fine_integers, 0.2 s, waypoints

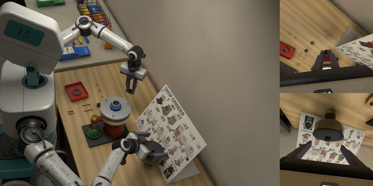R 603 -154 157, 78 34 -53, -40 92 0, 128. L 539 191 193, 0 0 -100, 81 -59 0, 23. Base. Camera 171 -1042 1434, 23 68 -70, 97 -21 12
60273,-15437,15672,-4318,20951,2392,12763,53920,19104,19325,-27973,-14231,-54,2264,0,0,0

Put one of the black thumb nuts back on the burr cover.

60267,-15468,15687,-4271,21022,2439,12763,53064,15197,22325,-25399,-18429,-46,17,19,3,8
